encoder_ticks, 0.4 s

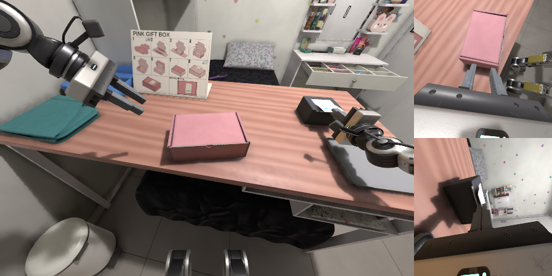R joints 87 85 -116 105 -40 -35 41, 540 -470 89, 98 -14 -12, 12 -2 99, 0. L joints 82 66 -63 112 112 -73 -40, 430 173 191, 19 -62 -76, -98 -10 -16, 31. Torso joints 361. Base. Head 0 46. Camera 122 0 385, 70 0 -72, 0 -100 0
3039,3016,724,3240,1596,1647,2510,0,2979,2794,1332,3326,3321,1218,1591,31,361,0,0,2048,2047,2569

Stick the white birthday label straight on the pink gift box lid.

3106,3101,819,3361,1875,1688,2210,0,3012,2741,1300,3330,3225,1215,1808,31,361,0,0,2048,2048,2569
